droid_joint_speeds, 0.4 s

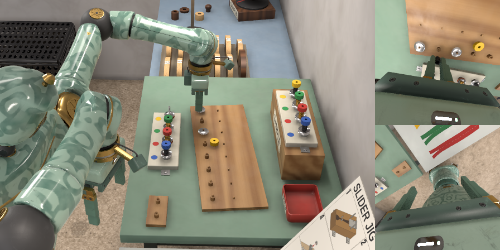R joints 148 8 -86 107 164 -106 133, 348 32 230, 0 0 -100, 0 -100 0, 110. L joints 55 113 -48 98 137 -96 37, 359 611 74, -1 -1 -100, 30 -95 1, 13. Torso joints 157. Base. Camera 746 -656 1014, -25 75 -61, 95 32 1

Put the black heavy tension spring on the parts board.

[0.00, 0.00, 0.00, 0.00, 0.00, 0.00, 0.00, 0.00, -0.03, -0.09, -0.02, -0.04, -0.09, 0.07, -0.01, 0.93, 0.000, 0.000, 0.000, 0.000]
